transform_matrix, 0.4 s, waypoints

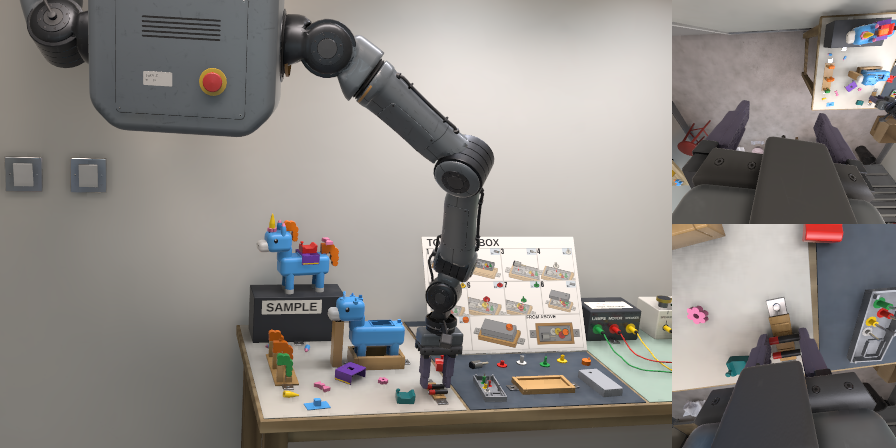R 215 -520 24, 0 0 -100, 22 -97 0, 42. L 320 108 591, 0 0 -100, 0 -100 0, 94. Base. Camera -1589 -297 838, 97 1 -25, 3 -100 6
right matrix: 0.975 0.224 0.000 0.215 0.224 -0.975 0.004 -0.520 0.001 -0.004 -1.000 0.024; gripper: 0.042
left matrix: 1.000 0.000 -0.001 0.320 0.000 -1.000 0.001 0.108 -0.001 -0.001 -1.000 0.591; gripper: 0.094
base: 0.000 0.000 0.000

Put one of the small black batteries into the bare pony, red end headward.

right matrix: 0.975 0.224 0.001 0.237 0.224 -0.975 0.003 -0.502 0.001 -0.003 -1.000 0.130; gripper: 0.034
